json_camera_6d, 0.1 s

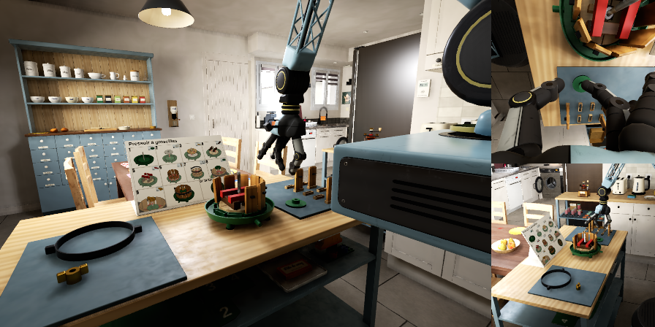R 142 9 848, -2 97 24, -50 -22 84, 31, tips 0 -28 176, 30 124 157, 0 26 178, -30 120 161. Camera 360, -2 -98 -19
{"arm": {"position": [0.142, 0.009, 0.848], "rotation": [-0.866, 0.106, -0.488, -0.499, -0.219, 0.838], "gripper": 0.031, "thumb": [0.000, -0.028, 0.176], "index": [0.030, 0.124, 0.157], "middle": [0.000, 0.026, 0.178], "ring": [-0.030, 0.120, 0.161]}}

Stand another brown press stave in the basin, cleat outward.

{"arm": {"position": [0.205, 0.002, 0.882], "rotation": [-0.857, 0.117, -0.502, -0.515, -0.208, 0.831], "gripper": 0.031, "thumb": [0.000, -0.029, 0.176], "index": [0.030, 0.124, 0.157], "middle": [0.000, 0.026, 0.179], "ring": [-0.030, 0.124, 0.158]}}
